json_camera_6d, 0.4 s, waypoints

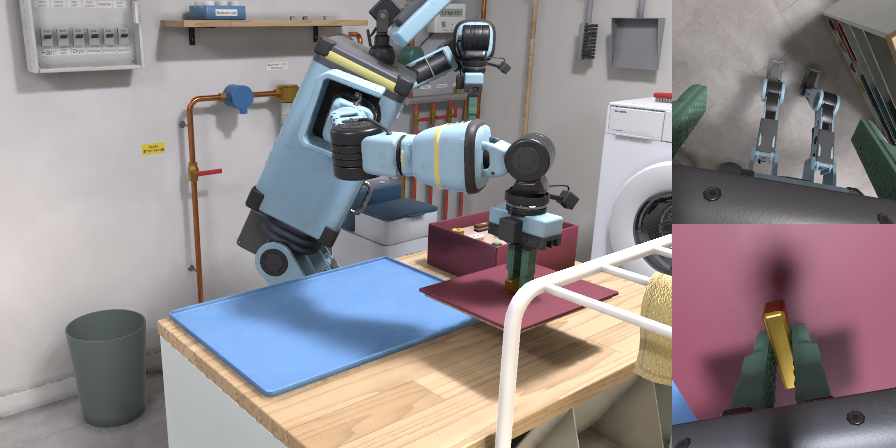R 302 95 1150, -1 96 28, 59 23 -77, 13. L 367 -290 1896, 0 96 29, -15 28 -95, 110. Base. Camera 535, 0 -96 -29
{"right": {"position": [0.302, 0.095, 1.150], "rotation": [0.806, -0.157, 0.570, 0.591, 0.232, -0.772], "gripper": 0.013}, "left": {"position": [0.367, -0.290, 1.896], "rotation": [0.989, 0.044, -0.144, -0.151, 0.282, -0.947], "gripper": 0.110}, "base": [0.000, 0.000, 0.000]}

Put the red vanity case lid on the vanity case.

{"right": {"position": [0.328, 0.031, 1.293], "rotation": [0.813, -0.152, 0.563, 0.582, 0.244, -0.775], "gripper": 0.006}, "left": {"position": [0.367, -0.290, 1.896], "rotation": [0.989, 0.044, -0.145, -0.151, 0.282, -0.947], "gripper": 0.110}, "base": [0.000, 0.000, 0.000]}
